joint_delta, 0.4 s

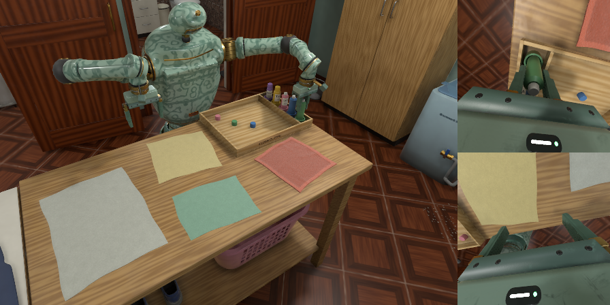R joints 158 68 -119 119 -106 120 -173, 436 -324 180, -1 0 -100, 0 -100 0, 110. L joints 121 53 -99 85 135 -113 68, 596 352 96, 1 0 -100, 0 -100 0, 32. Torso joints 165. Base. Camera 1393 -556 795, -65 41 -64, 53 85 0

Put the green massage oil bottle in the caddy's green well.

L483502502504481519493497 B500500500
